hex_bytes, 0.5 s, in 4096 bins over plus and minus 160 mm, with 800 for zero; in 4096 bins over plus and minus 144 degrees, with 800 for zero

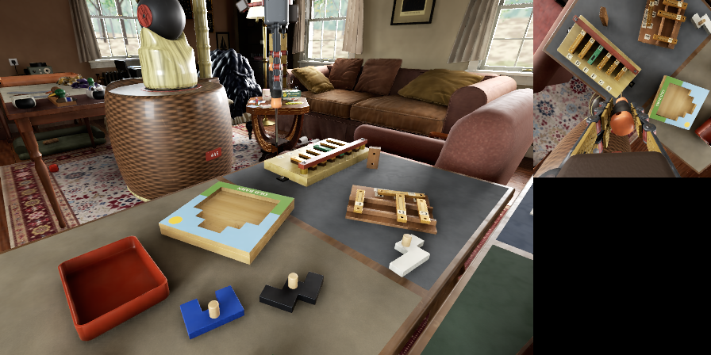R 26 95 762, 1 100 0, -9 0 -100, 35. Camera 348, -1 43 90, 100 1 0

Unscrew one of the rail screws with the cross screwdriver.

8DA89D7EB8037FEAEDCD0
